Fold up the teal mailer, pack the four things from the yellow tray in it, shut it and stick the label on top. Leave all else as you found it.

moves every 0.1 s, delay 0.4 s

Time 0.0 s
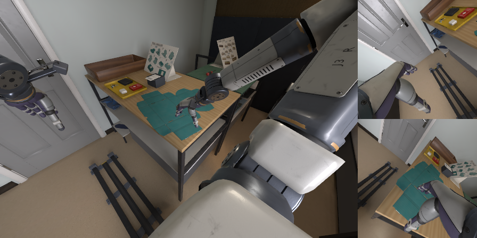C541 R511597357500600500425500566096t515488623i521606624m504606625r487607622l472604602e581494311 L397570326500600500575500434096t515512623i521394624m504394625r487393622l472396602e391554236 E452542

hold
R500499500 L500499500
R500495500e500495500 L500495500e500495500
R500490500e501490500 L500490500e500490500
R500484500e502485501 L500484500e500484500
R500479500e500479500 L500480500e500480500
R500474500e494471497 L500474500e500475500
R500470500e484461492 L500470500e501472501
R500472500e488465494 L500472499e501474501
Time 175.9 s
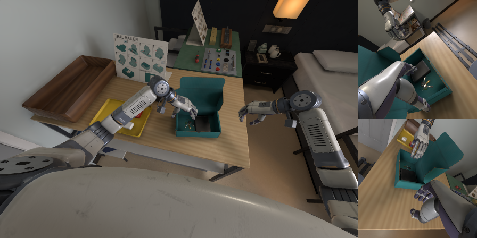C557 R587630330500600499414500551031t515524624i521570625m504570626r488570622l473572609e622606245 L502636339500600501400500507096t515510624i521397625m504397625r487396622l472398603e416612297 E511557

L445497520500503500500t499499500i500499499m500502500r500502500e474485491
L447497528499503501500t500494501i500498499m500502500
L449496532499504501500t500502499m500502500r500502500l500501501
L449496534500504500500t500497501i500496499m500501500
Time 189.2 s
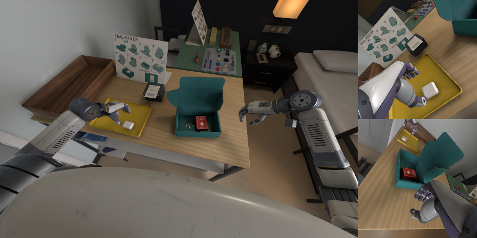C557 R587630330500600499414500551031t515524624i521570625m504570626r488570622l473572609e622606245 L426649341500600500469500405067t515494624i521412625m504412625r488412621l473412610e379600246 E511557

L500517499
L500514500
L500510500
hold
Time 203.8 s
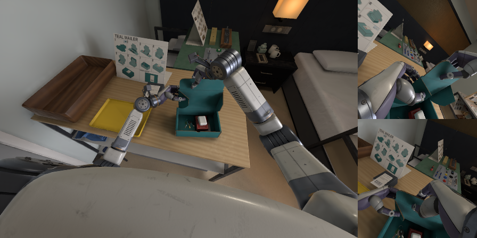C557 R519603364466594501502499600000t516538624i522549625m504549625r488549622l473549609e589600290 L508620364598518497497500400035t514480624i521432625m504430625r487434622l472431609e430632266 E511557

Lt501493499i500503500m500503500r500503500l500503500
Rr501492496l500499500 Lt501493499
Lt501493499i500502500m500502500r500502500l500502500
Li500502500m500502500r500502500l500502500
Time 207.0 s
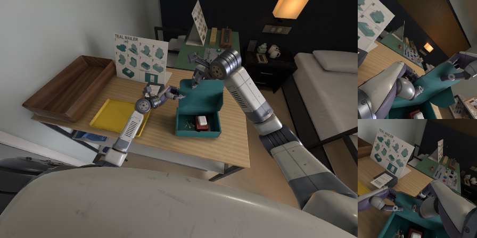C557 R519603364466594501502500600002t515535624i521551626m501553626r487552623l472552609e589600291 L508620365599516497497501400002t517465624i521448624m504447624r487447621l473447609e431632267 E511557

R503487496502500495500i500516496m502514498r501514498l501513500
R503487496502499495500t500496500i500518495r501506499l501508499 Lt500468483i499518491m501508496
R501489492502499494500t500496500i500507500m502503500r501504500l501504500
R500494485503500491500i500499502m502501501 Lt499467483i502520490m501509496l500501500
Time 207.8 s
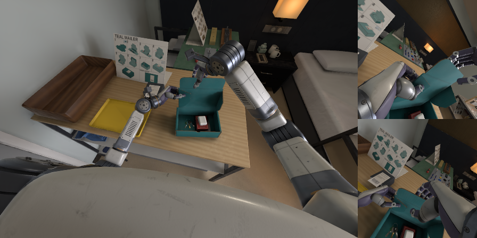C557 R521595358480598507501493600036t515523624i521575625m503574626r488574622l473573609e590595293 L508621365599517498498501400001t520463623i521447624m505447624r488447621l472447609e431632267 E511557

R500526476509500498500m500493498r500496499e515518477 Lt498463481m500507496l501502499
R501532484510500499500i500494499r500496499e515520473
R501536496510500500500m500491498e512521473
R501536507510500500500i500496499m500490497r500499500e509518477
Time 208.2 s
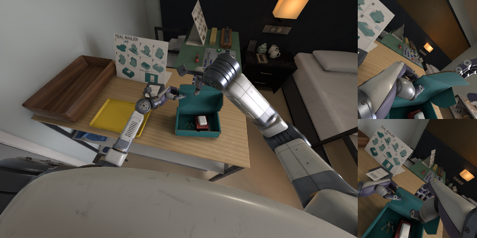C557 R521598349488598516501484599037t515523624i521574626m504575627r488574622l473573609e593598290 L508621365599517497497501400001t519465624i520449624m505448624r488447622l472446609e431632267 E511557

R501530514508500500500i500501500m500491498r500501501 Lt497463480
R501522515506500500500i500502501
R501515505m500496500 L501506498502499501500
R501508489498501500500i500502500m500500501r500501500 L500505490509499501500
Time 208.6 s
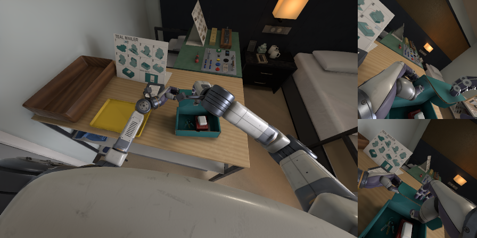C557 R521609346488594531501469595032t515523624i521568625m504572625r488570621l473573609e598605281 L508621365599517497497501400001t519464624i520448624m505447624r488446622l472446609e431632267 E511557

R501503475495501501500m500504501 L500504483514499500500t496466481i499520489m499509495r500504498l502501500
R500500470493500501500m500505501r499501500 L501504480517499500500
R500500471493500500500m500505501e502501496 L501505480518500500500
R500500474493500500500e501500498 L501506481519500500500
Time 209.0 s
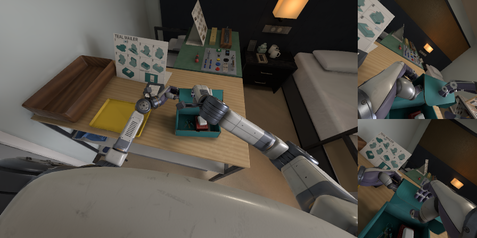C557 R521614347489593536501464593030t515523624i521571626m504566624r488571621l473573609e598608277 L508621364599517499498506400001t518463623i520447624m505446625r488446622l472446609e430632265 E511557

R500501476494500500500m499503501e500501498 L501508482519500500500e512504478
R500501477494500500500r501500500e499503498 L501509482519500500500e511504480
R500498481493500500500t500499500m499502501r501501500l500501500 L501510483517500500500e509503484
R501491489490500501500m500502501 L501509487513500500500t495467482m502510495l500501499e509502487
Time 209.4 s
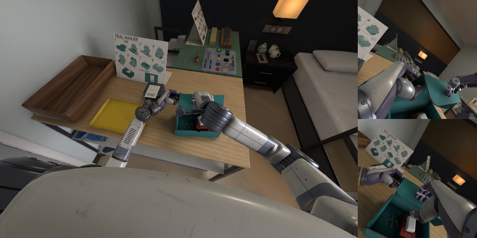C557 R521613335488595528501472596033t515523624i521571625m504571625r487572621l473573609e599609275 L508622356599517504499532405001t518462623i522447624m503447624r487446622l473446610e432634256 E511557

R502482503486500502500t500498500i500502500m500504500r500502500l500502500 L501507491509500500500e507501492
R503474517483500503500t500498500m500503500l500502500
R503477530483499503500t500497500i500504500r500503500l500503500
R502488540487499502500
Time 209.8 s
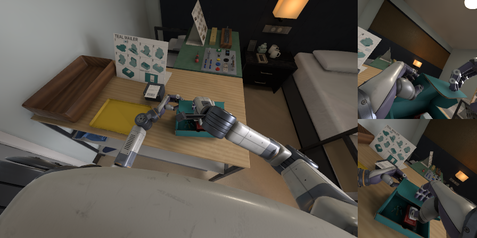C557 R521611328488598518502482598035t515522624i521571625m504573626r488572621l473574609e598609276 L508624351599515508499551414001t518462623i522447624m504446624r487446622l473446609e436635250 E511557

R502505536492500501500t500497500i500503500m500501500r500503500l500503500 Li497522489l499500500
R501521522
R501531507
R501532500
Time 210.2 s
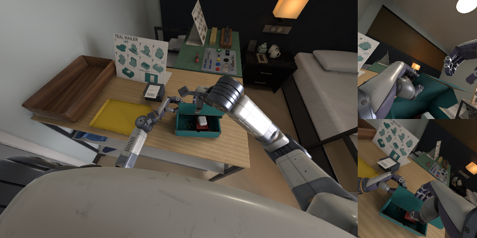C557 R521605339485599498501502600041t515519624i521575625m503575626r488575621l473577609e593603285 L508624350599515509499553415001t518462623i522447624m505446624r487446622l473446609e437635249 E511557

R501526501503500500500t500501500i500498500m501499499r500498500l500498500
R500520502506500500500t500502500 Lt494467482i498522488l501501500
R500514502510500500500i499500500r500495500l500495500
R500509500515500500500t501508499i500498500m500498500r500495500l500495500
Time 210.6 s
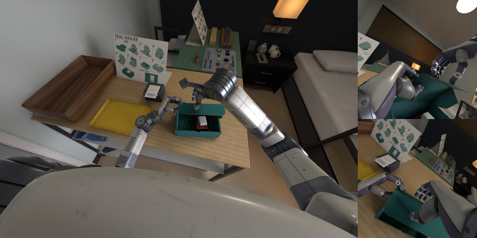C557 R521614342485599496501504600044t515517624i521576625m503576626r488577621l473579609e593606283 L508624350599515509499553415001t518462623i521447625m505446625r487446622l472446609e437635249 E511557

R501505499515500500500
R500503499510500500500r500499500
R500502501505500500500
hold
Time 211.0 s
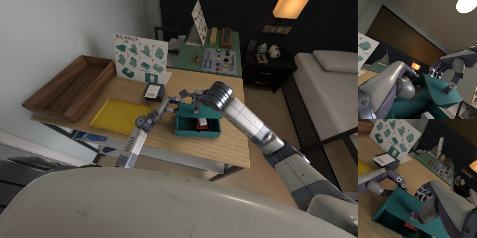C557 R521619343485599507501493600040t515519624i521575625m504575625r488573621l473574609e595609278 L508625350599515508499553415001t517462623i520447625m505446625r487446622l473446609e437635249 E511557

hold
Rr500499500
Lt493467482i499523487
Lt498476489i499518491m500507496r501503499
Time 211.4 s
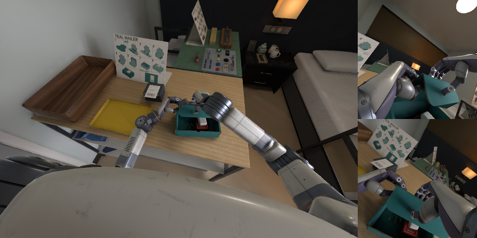C557 R521619343485597517501483599036t515522624i521573625m504574625r488572622l473573609e597611275 L508624350599515508499553415001t517462623i520447625m505446625r487446622l473446609e437635249 E511557

Lt497491497i500506498m500503499r500501500
Lt500501500i500499500m500499500r500499500l500499500
L502502500t499503500i500497500m500497500r500497500l500497500
Lt499504500i500495500m500495500r500495500l499495500
Lt498512500i500486500m500489500r500485500l500488500
Rr500498500 Lt498512500i499485500m499486500r500488500
Rt500503500 Lt498511500i500490500m499491500l500492500
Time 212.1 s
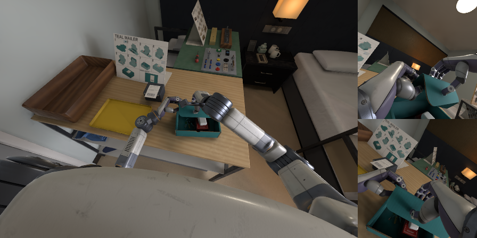C557 R521619343485597517501483599036t515522624i521573625m504574625r488572622l473573609e597611275 L508625350598515509499553415005t518465623i521445625m505445625r487445622l473445609e437635249 E511557

Lt498506500i500497500l500494500
Lt498503501i500501501
Ll500497500
Lt500498501
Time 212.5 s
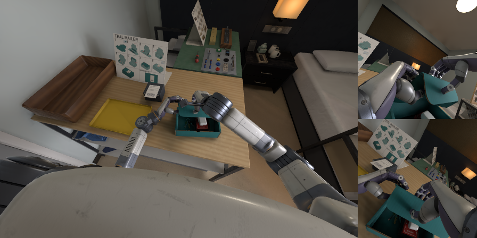C557 R521619343485597517501483599036t515523624i521573625m504574625r488572622l473573609e596611275 L508625350598515508499553415032t515478624i521430625m504432625r487432622l473434609e437635249 E511557

hold
Lt500496500
L499501500t501498500i500498500m500498501r500497500l500497500
L492502497500499505500t501498500e481497498
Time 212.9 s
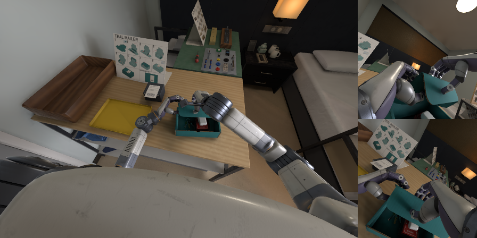C557 R521619343485597517501483599036t515523624i521573625m504574625r488572622l473573609e596611275 L508625350598515508499553415035t514481625i521431626m504431625r487431622l473430609e437635249 E511557

L485503494500497510500t501501499i500495499m500495500r500495500l500495500e466494494
L483503494500495513500m500496500l500496500
L487501495500495511500t500504500i500495500m500495500r500495500l500495500
L492499499501495507500t500504500i500496500m500496500r500496500l500496500
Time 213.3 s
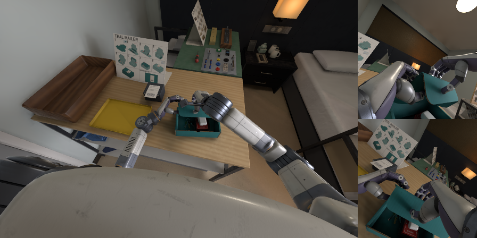C557 R521619343485597517501483599036t516523624i521573625m504574625r488572622l473573609e596611275 L506625349598519509498553415035t515480625i521430626m504430626r487429622l473427609e435635248 E511557

Rt500505500i500497500m500497500l499497500 L495499501501497505500t500506500i500494500m500494500r500494500l500494500
L496498502500497504500m500495500
Rt500505499r500498499 L495498503500498504500t500505500i500495500m500495500r500495500l500495500
L495498503500497504500t500504500i500496500m500496500r500495500l500496500
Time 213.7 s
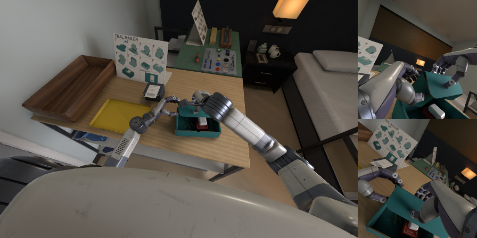C557 R521619343485597517501483599036t515523624i521573625m504574625r488572622l473573609e597611275 L502626348594531515496553415043t515483624i521425625m504425625r487424622l473422609e423632247 E511557

Rt500506499 L495499502500498504500t500505500i500495500m500495500r500495500l500495500
L496499502500497504500t500505500i500495500m500495500r500495500l500495500
R500501500r500499500 L494499502500497505500l500497500
L489498504500495509500
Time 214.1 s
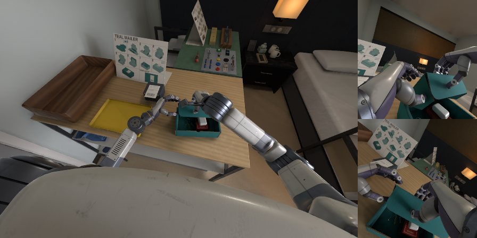C557 R521619343485597517501483599034t515523624i521572625m504572625r488571621l472570609e596611275 L500626349591536519497553415056t515489624i521418625m504418625r487417622l473415609e419631247 E511557

Rt500505499 L482498508499493512500t500499500i500501500m500501500r500501500
Rt500503499i500499499r500499500 L479504526494494511500i500501500m500501500r500501500l500499500e501500513
Rt500502500m500499500 L483513544487496507500t500498500r500502500l500503500
Ri499500500 L498519556483499505500t501493500i500503500m500501500l500503500
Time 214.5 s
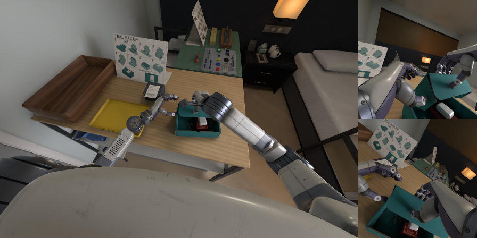C557 R521619343485597517501483599034t515523624i521572625m504572625r488572621l472570609e596611275 L496625350587544523496552415064t515493624i521414625m504414625r487413622l472411609e413628249 E511557

Rt500506499i500498500m500498499 L515523556481499504500t500499500i500501500r500503500l500502500
R500504499502501500500 L531525548482499504500t501492500i500505500m500503500l499500499
R500506495504501500500t500505499e504503493 L541529539482499504500t500499500i500502500m500503500r500503500l499497498
R500510491507502500500t500501500i499500500m500499500e505506487 L545534526482499504500t500494500i500504500m500502500l499499498
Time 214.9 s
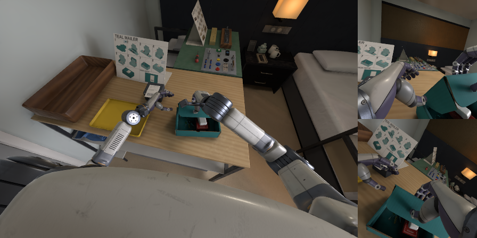C557 R521619343485597517501483599035t515522624i521572625m504573626r488572622l472570609e597611275 L491629363582554520496540408060t515490624i521415625m504415625r487415622l473415610e416629259 E511557

R499513488508502500500t500499500i500501500m500500501r500501500 L546538513482499504500t500501500i500501500m500502500r500502500l499496498
R499517486510502500500r500501500 L536534499484499504500m500502500l500504499e528500513
R499519485512502500500t500499500i500501500m500501500l500501500 L524524491488499503500l499500499e510499506
R499522484514501499500 L511513491l500501500e499499502
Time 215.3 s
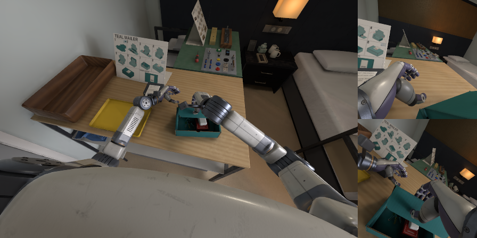C557 R521620341485597521502479598034t515523624i521572625m504572625r488571622l472570609e597612273 L504640378579561507495517402052t515486624i521419625m504418625r487418622l473417611e431629277 E511557

R499523485514501499500i500499500m500501500 L504505495498499501500
R499522487513500499500i500499500l500501500
R500518490510500500500 Lt499503500
R500512494506500500500t501502500 Lt499504500
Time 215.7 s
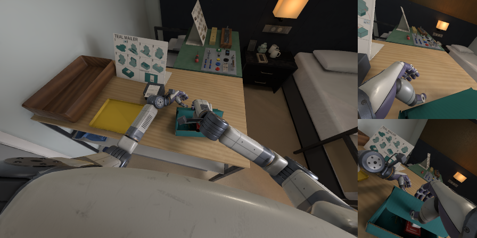C557 R521626336486592536504465593038t515520624i521573625m504573625r488573622l472570609e600616264 L514650377577564497496500400050t516485624i521420625m504420625r487419622l472418609e438629281 E511557

R500506498503500500500 Lt498505500
hold
Lt498506500
Rt502504500
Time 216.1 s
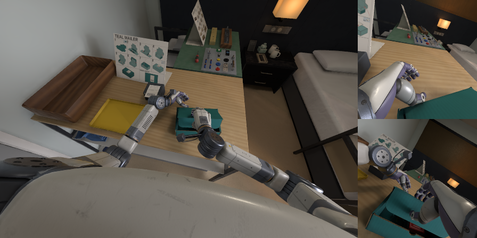C557 R521633332487587548504452588039t514519624i521572625m504574626r488573622l472571609e601620254 L514650376577564497496500400049t516484624i521420625m504420625r487419622l473417609e438629281 E511557

R501504500503500501500t501503500m500498499l500504500 Lt498506500
R501510498509501500500t501504500 Lt498506500
R501517495513501500500i500501500r500501500l500504500 Lt498507500
R500520493514500499500t501504500e501506478
R500517495511500500500e502504484
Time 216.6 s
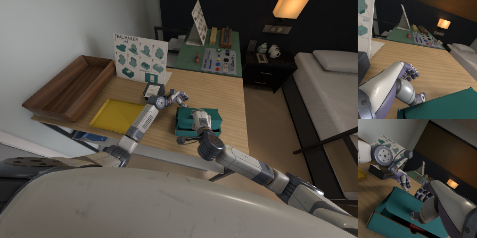C557 R521633332486586550504450587039t515519625i521572625m504574625r488573622l472573609e602620253 L514650376577564497496499400050t515485624i521420625m504420625r487419622l473417609e438629280 E511557

R500512497507500500500t501504500
Lt498507500
R500503501
R500501501501500500500t501505499
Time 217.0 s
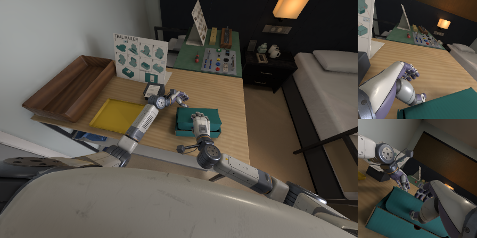C557 R521639330487577563503437578039t515519625i521573625m504573625r488574622l472576609e602622246 L514650376577564497497500400051t515486625i521420625m504420625r487419622l473417609e438629281 E511557

Lt498506499
Lt498506499
R500501502499500500500t501502499i500503500m500502500r500503500l500503500
R500501500496500500500t501501499
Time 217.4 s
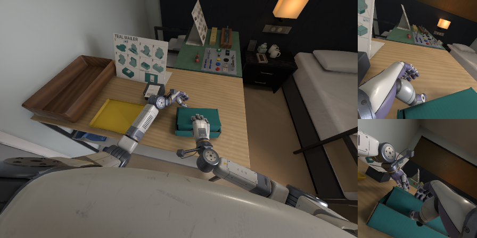C557 R521640330487576564503436577039t515519625i521573625m504574625r487574622l472576609e602623244 L514650376577564497497500400052t515487625i521420625m504420625r487419622l473417609e438629281 E511557

R500500499493500501500t501497499i500506500m499505500r500506500l500506500
R499500497491500501500t501497500i500504500m499505500r500504500
R499500497491500501500t501494500i500505500m499507500r500505500l500505500
R498499496491500500500t500494500i500504500m500506500r500504500l500504500
R499500496490500500500t499493500i500505500m500507500r500505500l500505500
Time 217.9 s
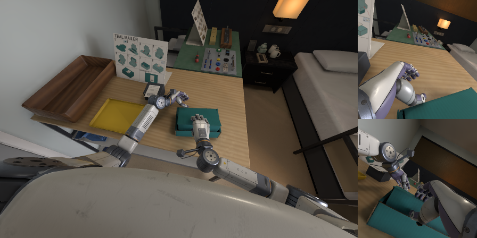C557 R521640329487578562503438578042t515519624i521576625m504576625r487577622l472578609e602622245 L514650376577564497497500400052t515486624i521420625m504420625r487419622l473417609e438629280 E511557

R498501496489500500500m501502500l500503500
R499504496488501500500 Lt498502500
R499509496487501500500m501498500 Lt498501500
R499513496487501500500m500497500 Lt499500500
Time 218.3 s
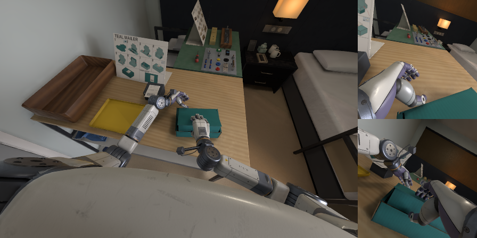C557 R520641327487585551503449586057t516512624i521582625m503585625r487583622l472586609e602622247 L515650376577564497497499400055t515490624i521420625m504420625r487419622l473417609e438629280 E511557

R499515496491500500500m500496500e499499505 Lt499499500
R500515496494500499500
R500513497m500495500 L500500500t499499500
R500510498498500500500 Lt500499500
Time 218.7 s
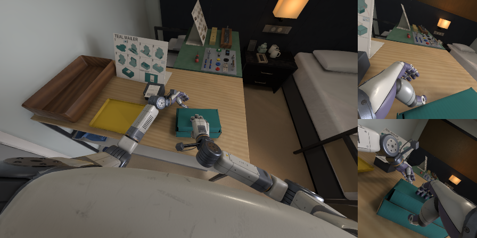C557 R520643326487591539504461592062t515509624i521584625m504587625r487585622l472587609e600622249 L515650376577564497496499400055t514490624i521420625m504420625r487419622l473417609e438629280 E511557

L500500500500500500500t500499500
hold
Lt501499500
Rm501496500 Lt501499500
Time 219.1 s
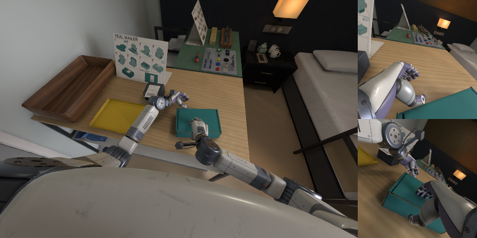C557 R520648324488594532504468595061t515509624i521584625m504585625r487585622l472587609e600622250 L515651376577564497496500400054t514488624i521420625m504420625r487419622l473417609e438629280 E511557

hold
R500496499t500499501i500501500m501497501l500501500 L491495501501500501500t501497500i500502500m500501500r500502500l500501500
R500483499m500497501 L475487502503499502500t501491500i500505500m500503500
R502467501499499500500t500500501i500499500m500496500l500499500 L462479502507498504500t500496500i500502500m500501500r500502500l500502500
R505456503499497499500t500501500i500499500m499500500l500499500e507489519 L462475499512496507500t501488498i500506499m500504499
R511460505498493498500m500502500r500499500l500499500e516481521 L467474497515495510500t500502500i500501500m500502500r500502500l500503500
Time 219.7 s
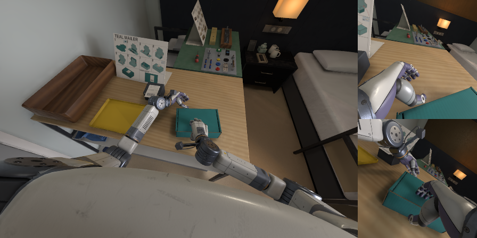C557 R520648324488594532504469595061t515508624i521585625m505584625r487585622l472588609e600622250 L513649376576565497496500400051t515486624i521421625m504420625r487420622l473418609e437629280 E511557

R517474507496487496500t500501500 L472475496517495511500
R523488509494483495500t500501500m500501500l500499500 L471476497518495511500t499505501m500501501r500503500l500503500
R524496509493481494500 L471480496518495511500m500501500
R524498510493480494500t500502500i500498500m500499499r500499500 L468483495517495511500t500497500i500501500r500502500l500502500
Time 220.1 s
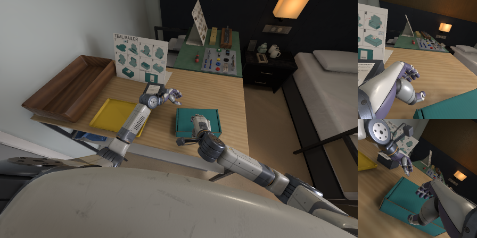C557 R522634325488595530500470595059t515509625i521584625m504583626r487585622l472587609e603619255 L501642376571570509500513401038t516477623i521426625m504423625r487421622l473420609e430629275 E511557

R522498510494480494500t500501500i500499500 L467487494517495510500t501490499i500505500m500502499
R523498510494480495500t500502500i500498500m500499500 L466491494517494510500t500496500i500502500r500502500l500502500
R523499510494481495500t500501500i500500501 L466495494517494511500t501489498i500506499m500505499
R524499511494481495500i500499500r500499500l500499500 L466498493517494511500t499500500i500501500m500500501r500503500l500502500
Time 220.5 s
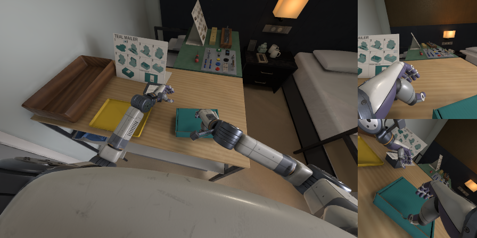C557 R531632328490598518472480594058t515510625i521583625m504583625r487584622l473586609e615607259 L487633375557576533503538407041t515481624i521425625m504425625r487424622l473423609e423630267 E511557

R523499512494481494500 L466499493518495511500t500495499i500503500m500501500
R522499513494480494500 L466500493518495511500t499502501i500499501r500502500l500502500
R521499513493481494500 L466501493517495511500t500497500i500502500m500502500
R521499512493481495500m500499500r500499500 L466503493517494511500t500502500i500501500m500501500r500502500l500502500
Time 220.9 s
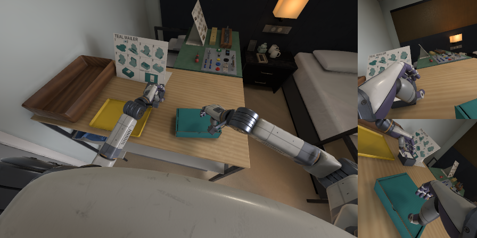C557 R540631332493599508448489585056t515511625i521582626m504583625r487583622l473585609e624595261 L473631373542573554503558419030t516473623i521429625m504427625r487427622l473425609e419630257 E511557

R521499512494481495500 L467505494517494511500t500495499i500504499m500502500
R521499513494480494500t500503500i500498500l500499500 L472511497517494510500t500501500i500501500m499500500r500503500l500503500
R521499513494480494500t500501500i500499500e496485518 L479520502517495510500t500495500i500503500m500501500
R520499514494480494500t500503500i500498500m500499500 L489531506514496508500t500501500i501500500r500502500l500503500
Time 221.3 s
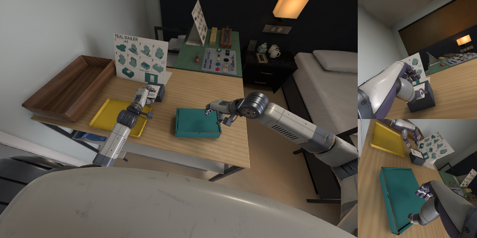C557 R549631336500600499428501570056t515511625i521582625m504582625r487583622l473585609e627586265 L460631371528564572498575434028t515473624i520431625m504428625r487429622l473427609e419631245 E511557

R520499515494480494500t500500499i500501500 L497536510t501492498i500505499m500503499
R519500514494480494500t500500499i500500501r500499500 L501530510t500501500i500501500m500501500
R519499514494480494500t500499500i500501500 Lt500493499i500504500m500502500
R518499514494481494500i500499500l500499500 L500505502t499507502i500498501m500502501
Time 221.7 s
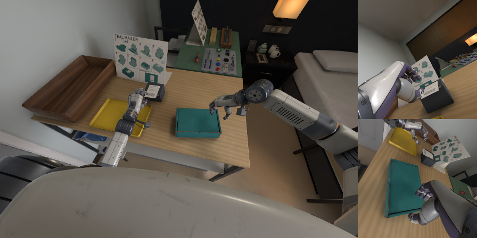C557 R556630341508599494415510551053t515513625i521581625m504582625r487582622l473584609e626580271 L452637372517552584492585449024t515470623i521433625m504429625r487431622l473429609e426633239 E511557

R517499514494481494500t500500501
R514500511494484495500t500501500
R509500507496489497500
R504500504 Li500499500
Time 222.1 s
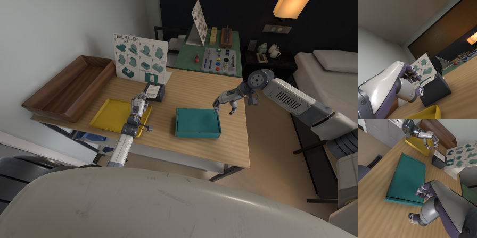C557 R563630346518598489406520527053t515513624i521581625m504581625r487582622l473584609e621578279 L453644374516550585491586451018t515466623i521436625m504431625r487432622l473430609e430634241 E511557

R501499501500498499500
hold
hold
hold
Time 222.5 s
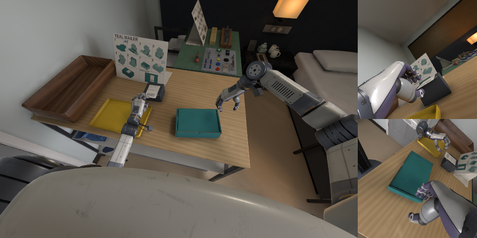C557 R567630349524596487404525510052t515513624i521580625m504581625r487581622l473583609e617576284 L453644374516550585492586450026t515474624i521433625m504433625r487432622l473430609e430634241 E511557

L502504508t500498500i500501500r500501500l500501500
R501501500 L503506515t500499500r500502500l500502500
L504507521t501494499i500503500m500502500
L504506522t500499500i500501500m500501500r500502500
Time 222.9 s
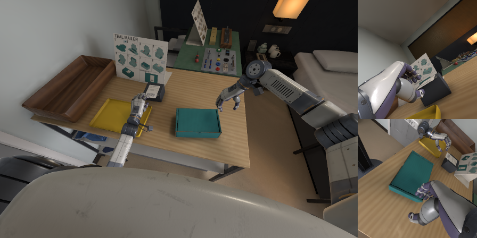C557 R567630349525596487404526510052t515514624i521580625m504581625r487581622l473583609e617576284 L453644374516550585492586450026t515474624i521433625m504433625r487432622l473430609e430634241 E511557

L504504523t500495499i500503499m500502499
L504502521t500501500i500501500m500501500
L503501514m500501500
hold
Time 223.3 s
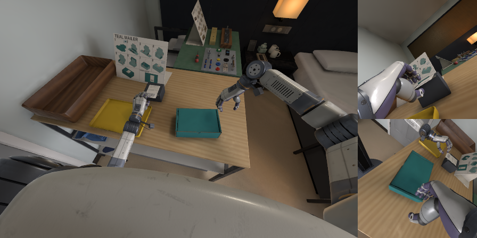C557 R568630349525596487404526510052t515514624i521580625m504581625r487581622l473583609e617576284 L454647381516550585492586450021t515470624i521435625m504434625r487434622l473432609e432634248 E511557

hold
Lt500497500i500505500m500505500r500506500l500505500
hold
Lt500496500i500505500m500505500r500506500l500505500
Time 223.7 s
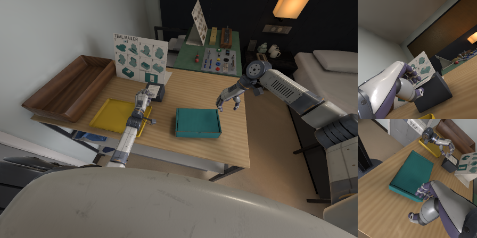C557 R568630349525596487404526510052t515514624i521580625m504581625r487581622l473583609e617576284 L455647387516550585492586450020t515471624i521436625m504435625r487435622l473432609e433634254 E511557

Lt500497500i500506500m500505500r500506500l500506500
Lt500497500i500505500m500505500r500506500l500506500
Lt500497500i500506500m500505500r500506500l500506500
Lt500497501i500506500m500505500r500505499l500506500
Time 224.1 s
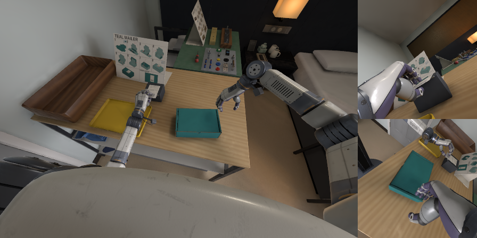C557 R568630349525596487404526510052t515514624i521580625m504581625r487581622l473583609e617576284 L455647387516550585492586450012t515467624i521441626m504440625r487441622l473437609e433634254 E511557

Lt500496501m500505500
Lt500496500i500502499m500504500
Lt500492499m500501500r500501500
Lt500492498i500506498m500502499r500505500l500505500
